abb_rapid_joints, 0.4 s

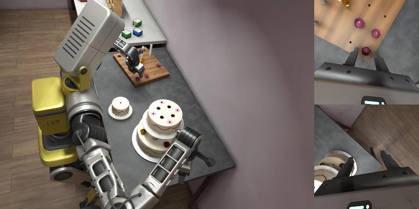R joints 132 84 -111 115 -84 104 -115, 358 -403 269, 12 -8 -99, -58 -82 -1, 80. L joints 96 72 -112 118 -117 71 -99, 426 344 85, 30 16 -94, 47 -88 0, 47. Torso joints 341. Base. Camera 24 -689 1062, 33 58 -74, 93 -35 14
T_ROB_R: MoveAbsJ [132.4,83.9,-110.6,114.8,-84.2,104.2,-114.6], vmax, fine, tool0;
T_ROB_R: g_MoveTo 79.6;
T_ROB_L: MoveAbsJ [95.7,72.1,-111.8,118.5,-117.0,70.7,-98.6], vmax, fine, tool0;
T_ROB_L: g_MoveTo 46.5;
Set_torso [341.3];
Set_base [0.0,0.0,0.0];

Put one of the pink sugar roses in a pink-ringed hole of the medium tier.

T_ROB_L: MoveAbsJ [91.5,70.3,-113.2,116.5,-120.8,66.9,-96.1], vmax, fine, tool0;
